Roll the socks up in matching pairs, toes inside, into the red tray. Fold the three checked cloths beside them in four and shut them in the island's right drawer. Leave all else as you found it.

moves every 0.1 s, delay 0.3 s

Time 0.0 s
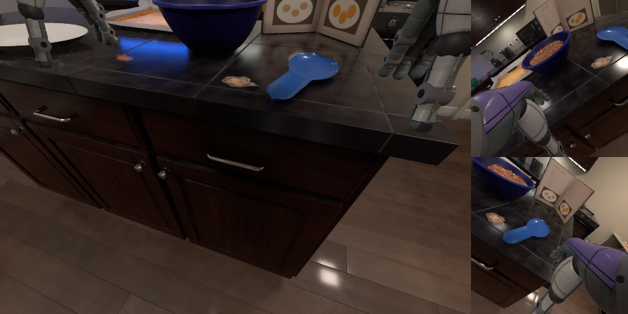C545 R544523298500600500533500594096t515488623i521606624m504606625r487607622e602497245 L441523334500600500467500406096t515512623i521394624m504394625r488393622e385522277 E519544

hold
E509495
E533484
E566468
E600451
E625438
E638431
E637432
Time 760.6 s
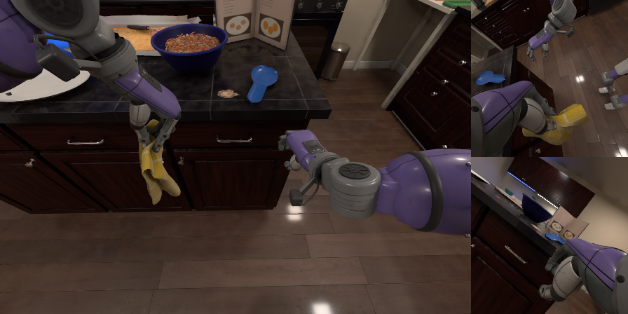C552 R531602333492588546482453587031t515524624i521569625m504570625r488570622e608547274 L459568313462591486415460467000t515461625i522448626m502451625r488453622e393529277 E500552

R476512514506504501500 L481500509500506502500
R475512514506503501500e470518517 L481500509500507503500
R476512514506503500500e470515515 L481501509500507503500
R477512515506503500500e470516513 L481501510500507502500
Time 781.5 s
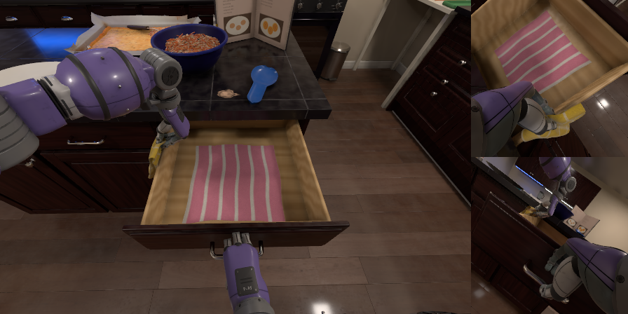C552 R500621274494593537486462591029t515525624i521569625m504569626r488569622e581600237 L448607348432573499427432499000t515461625i522448626m502451625r488453622e419544295 E500552

Rm500501501 L511505501
L512505501
L511508501e509501504
L511512502
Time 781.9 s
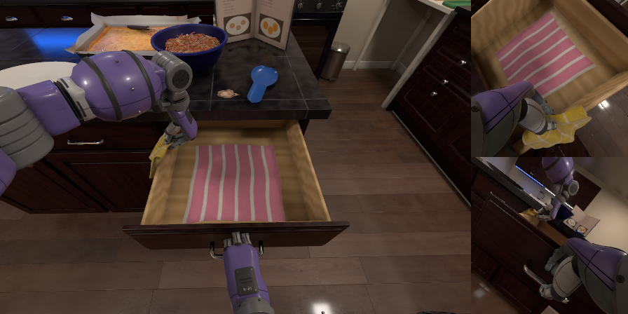C552 R500621273494593537486462591029t515525624i521569625m504568625r488569622e581600237 L453609348432573499427432499000t515461625i522448626m502451625r488453622e423545297 E500552

L510514502
L510514502
L510514501
L511514502
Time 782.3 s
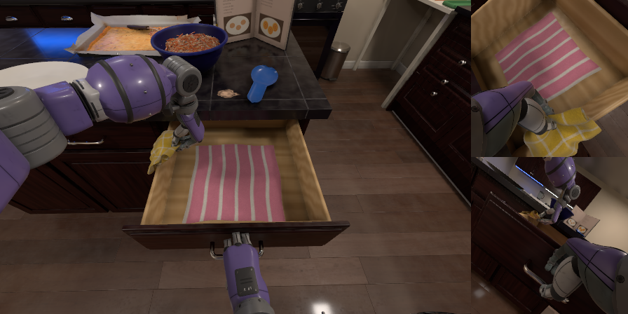C552 R500621273494593537486462591029t515525624i521569625m504569626r488569622e581600237 L457612349432573499427432499000t515461625i522448626m502451625r488453622e427547298 E500552

L510514502
Rm500500499 L509515502
L508515502
Rm499500500 L509515502
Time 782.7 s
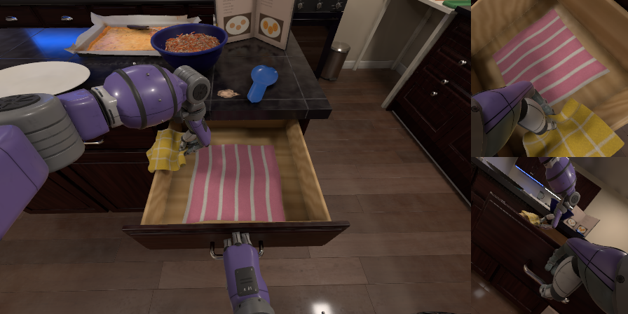C552 R500621273494593537486462591029t515525624i521569625m504569626r488569622e581600237 L462618350432573499427432499000t515461625i522448626m502451625r488453622e432550299 E500552

L509515501
L509514501
Rm500501500 L509512501
L509510501
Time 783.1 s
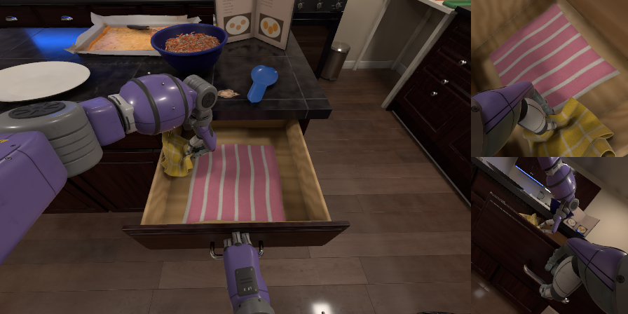C552 R499621273494593537486462591029t515525624i521569625m504568625r488569622e581600237 L465624350432573499427432499000t515461625i522448626m502451625r488453622e437553299 E500552

L510509501
L510508501
L510508501
Rm501501500 L509508501
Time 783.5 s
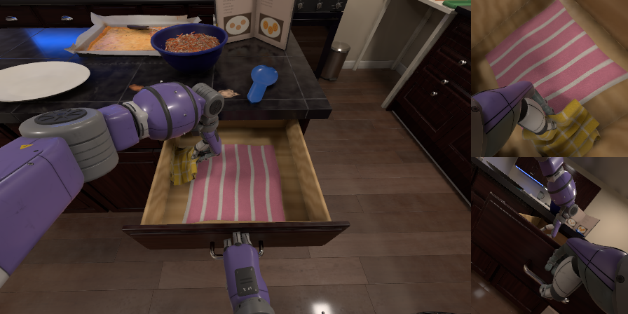C552 R499621273494593537486462591029t515525624i521569625m504569625r488569622e581600237 L469629351432573499427432499000t515461625i522448626m502451625r488453622e442556299 E500552

L512506501
L515503501
L517502500
L516502500
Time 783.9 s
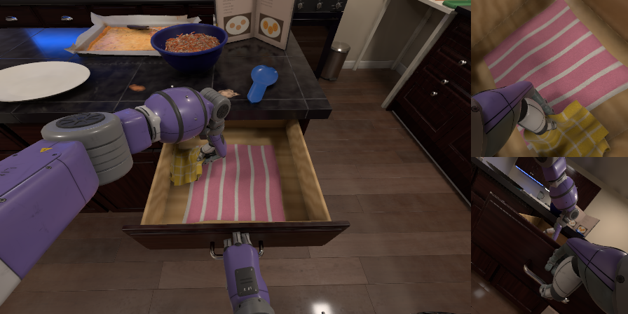C552 R500621273494593537486462591029t515525624i521569625m504569625r488569622e581600237 L473633351432573499427432499000t515461625i522448626m502451625r488453622e448557299 E500552

Rm500501501 L513501500
L512500500
L510500500
L509501501
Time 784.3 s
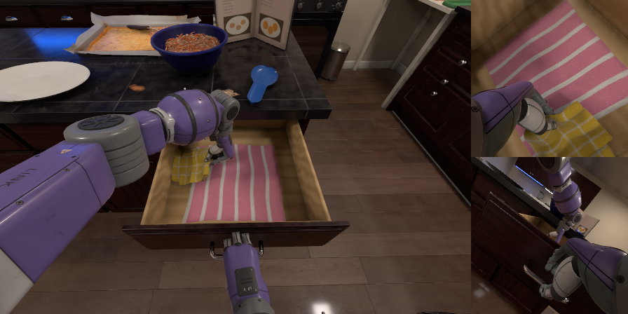C552 R500621273494593537486462591029t515525624i521569625m504569625r488569622e581600237 L480633351432573499427432499000t515461625i522448626m502451625r488453622e455558299 E500552

Rm499500500 L506501501
L503500500
hold
Rm500500499
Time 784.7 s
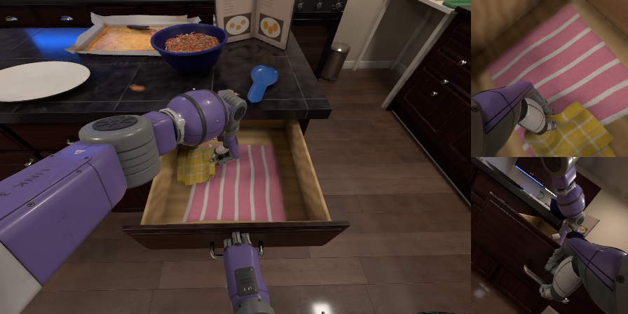C552 R500621273494593537486462591030t515525624i521569625m504569626r488569622e581600237 L484634351432573499427432499000t515461625i522448626m502451625r488453622e459558298 E500552

hold
Li497520491
L498499500t502480491i498512495m502503497r499496500
L497498500500500498500t501500498i499496499m502490500r499486501
L498497501t500513500i499485500m501486500r499481501
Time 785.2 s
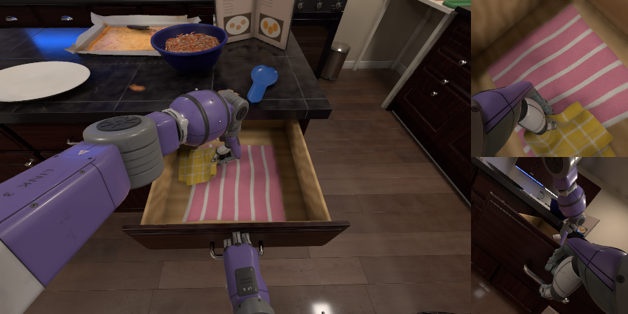C552 R499621273494593537486462591029t515525624i521569625m504568625r488569622e581600237 L484634351432573499427432499000t515461625i522448626m502451625r488453622e459558299 E500552

Rm500501501 L500497501500500497500t500517500i499484499m501483500r500483500
L504498500500500496500i500487499m501487500r501490499
Rm500501501 L505498500500500495500t500506500i500495499m501493500
L507497500500500495500t500501500i500499500e495496501
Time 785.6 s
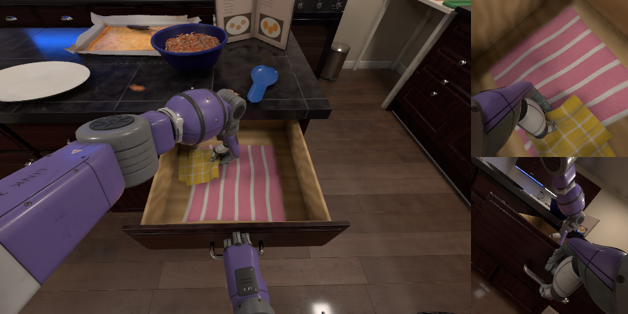C552 R500621273494593537486462591029t515525624i521569625m504569625r488569622e581600237 L484633351434575499425434499020t515471624i521435626m503437625r487434623e456558299 E500552

L509496500500500494500i500501500e495496501
L511497500500500492500
L512498499500500490500
Rm500501499 L511497500500500490500
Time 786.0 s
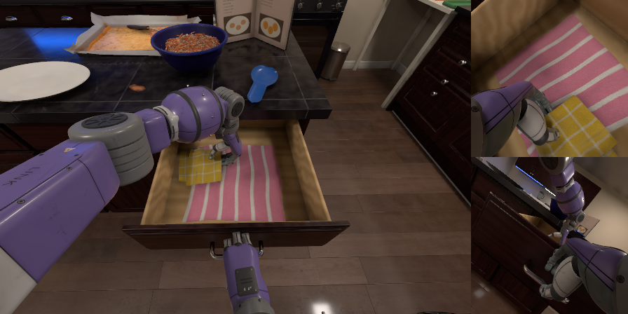C552 R500621273494593537486462591029t515525624i521569625m504569626r488569622e581600237 L487632352440580499420440499031t515476624i521430625m504430625r488430622e454557299 E500552

L510495500500500490500
L506492500500500487500
L501491499500500483500
R500500501 L498490499500500481500
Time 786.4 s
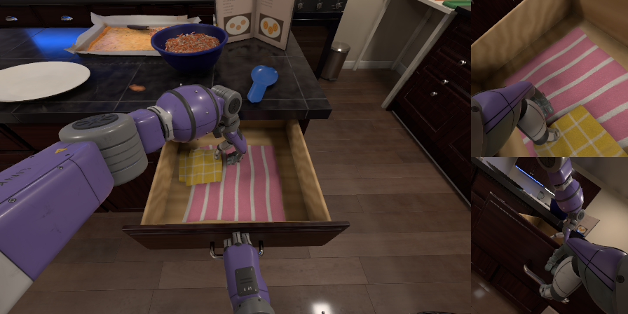C552 R500621273494593537486462591029t515525624i521569625m504569625r488569622e581600237 L492630351452588499412452499031t515476624i521431625m504430625r488430622e451558299 E500552

L498492499500499482500
L499494500500499488500
Rm501501501 L500498500500500495500
hold
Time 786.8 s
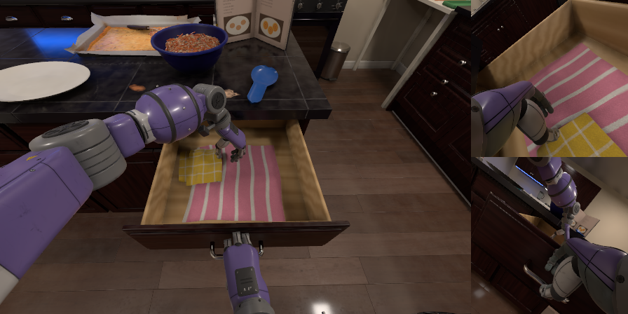C552 R500621273494593537486462591029t515525624i521569625m504569625r488569622e581600237 L493627351475597500403475499031t515476624i521431625m504430625r488430622e439560297 E500552

hold
L496501499500500499500t500504500i500496500m500496500r500496500
Rm500501500 L492502499500500497500i500495500r500495500
Rm499501500 L489502499500500496500
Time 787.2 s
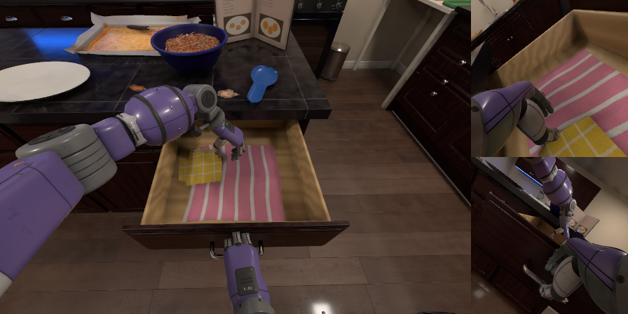C552 R500621274494593537486462591029t515525624i521569625m505569625r488569622e581600237 L493626351479598500402479499031t515476624i521431625m504430625r488430622e437561296 E500552

L489502499500500496500r500499500
L489502499500500496500
L490502499500500496500
L490502499500500496500
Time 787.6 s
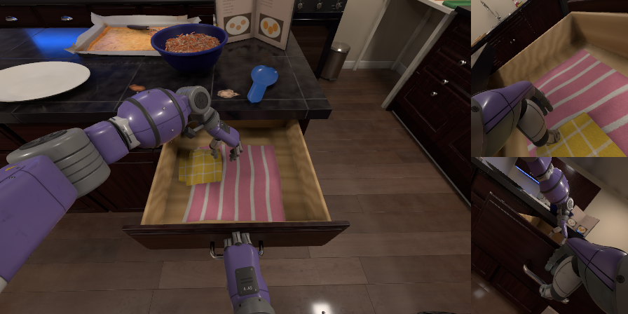C552 R500621274494593537486462591029t515525624i521569625m504569625r488569622e581600237 L490627351484599500401484499039t515480624i521426625m504426625r487425622e433562294 E500552

L490502499500500497500
L490502499500500497500
L490502499500500496500e491500496
L491503499500500496500
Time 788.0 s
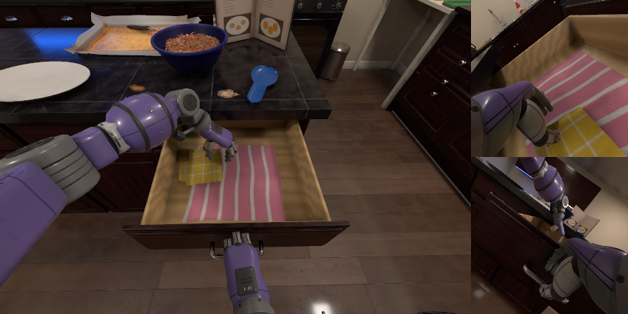C552 R500621274494593537486462591029t515525624i521569625m504569625r488569622e581600237 L486628350490599500401490499039t515480624i521426625m504426625r487425622e429564292 E500552

L493504500500500497500
L494506499499500497500
Rm500502500 L493505499500500497500
L493505499500500497500
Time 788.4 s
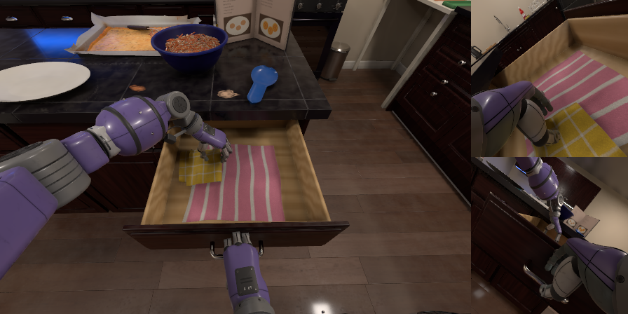C552 R500622274494593537486462591029t515525624i521569625m504569625r488569622e581600238 L482629350495600500400495499039t515480624i521426625m504426625r487425622e426565290 E500552

L494506499500500497500
Rm500502501 L497507500
L499509500500500499500
L500509500
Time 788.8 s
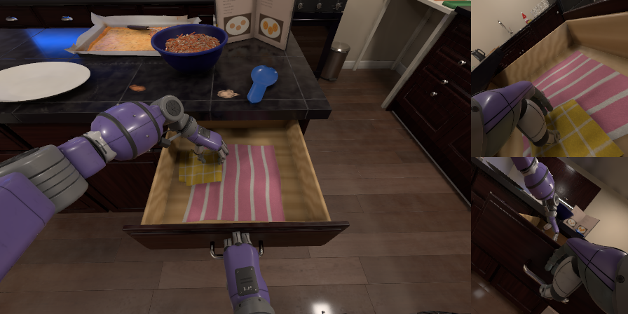C552 R500622274494593537486462591029t515525624i521569625m504569625r488569622e581600238 L480631349499600500400499499039t515480624i521426625m504426625r487425622e424566289 E500552

L499509500
L496505501
L493503500
Rm500501500 L491501500
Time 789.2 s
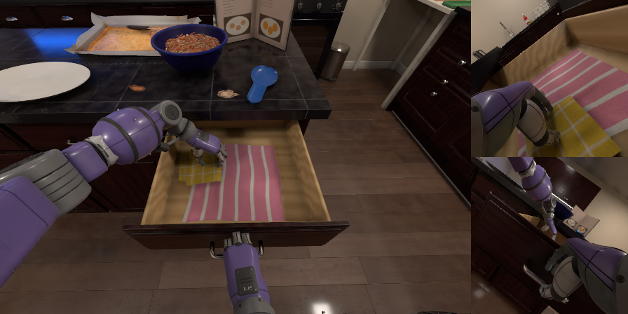C552 R500622274494593537486462591030t515525624i521569625m504569626r488569622e581600238 L479635349500600500400500499039t515480624i521426625m504426625r487425622e425568288 E500552

L491500500
L490500500
L490500500
Rm500501500 L490500500
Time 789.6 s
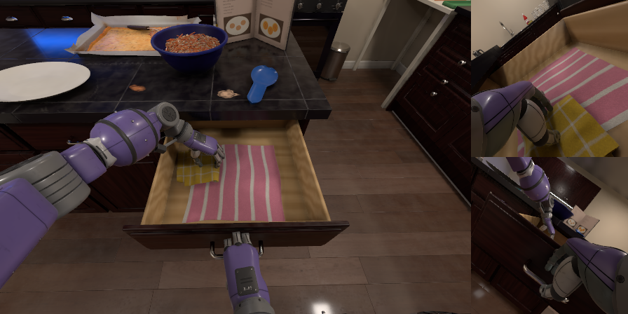C552 R500622274494593537486462591029t515525624i521569625m504569626r488569622e581600238 L476635349500600500400500499039t515480624i521426625m504426625r487425622e424568288 E500552

L491500500
L494501500
hold
hold
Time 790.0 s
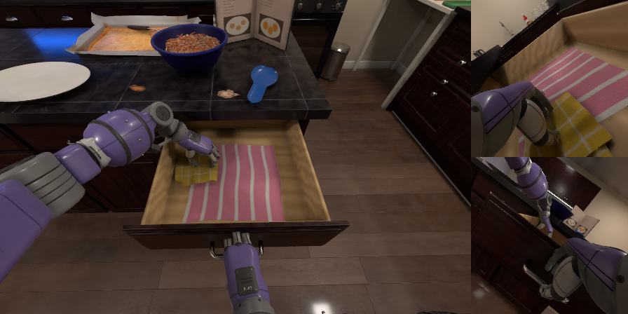C552 R500622274494593537486462591029t515525624i521569625m504569625r488569622e581600238 L472635349500600500400500499039t515480624i521426625m504426625r487425622e422568287 E500552

Rm500501499 L500500500
L500498500
L500488500
L501478499
Rm499502501 L500474497500498500500
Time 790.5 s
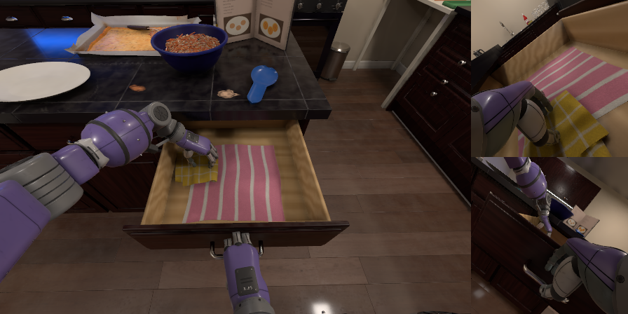C552 R500622274494593537486462591029t515525624i521569625m504568624r488569622e581600238 L471635349500600500400500499039t515480624i521426625m504426625r487425622e422568287 E500552

L500475495500496500500e482488497
L499476495500495500500e482488496
Rm500502501 L499476495499495500500
L499476495499495500500
